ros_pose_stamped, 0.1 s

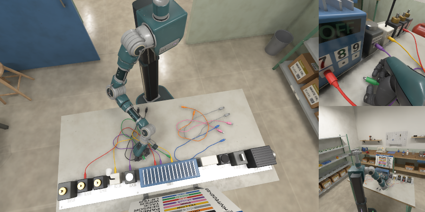R 474 -424 0, 41 -1 -91, -2 -100 0, 12, tips 18 28 107, 18 67 108, 6 43 74, -10 40 66, -21 39 60. Base. Camera 618 -411 1142, -31 23 -92, 57 82 1
pose: {position: {x: 0.4743, y: -0.4241, z: 0.0001}, orientation: {x: 0.978, y: -0.008, z: 0.207, w: 0.003}}
gripper: {position: 0.0125}
thumb: {thumb_x: 0.0179, thumb_y: 0.0276, thumb_z: 0.1070}
index: {index_x: 0.0175, index_y: 0.0667, index_z: 0.1079}
middle: {middle_x: 0.0064, middle_y: 0.0434, middle_z: 0.0744}
ring: {ring_x: -0.0096, ring_y: 0.0403, ring_z: 0.0659}
little: {little_x: -0.0214, little_y: 0.0389, little_z: 0.0597}
base: {forward: 0.0000, left: 0.0000, turn_left: 0.000}

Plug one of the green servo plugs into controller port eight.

pose: {position: {x: 0.4742, y: -0.4243, z: -0.0049}, orientation: {x: 0.978, y: -0.009, z: 0.208, w: 0.003}}
gripper: {position: 0.0121}
thumb: {thumb_x: 0.0179, thumb_y: 0.0277, thumb_z: 0.1069}
index: {index_x: 0.0174, index_y: 0.0661, index_z: 0.1078}
middle: {middle_x: 0.0064, middle_y: 0.0435, middle_z: 0.0746}
ring: {ring_x: -0.0096, ring_y: 0.0404, ring_z: 0.0658}
little: {little_x: -0.0214, little_y: 0.0389, little_z: 0.0595}
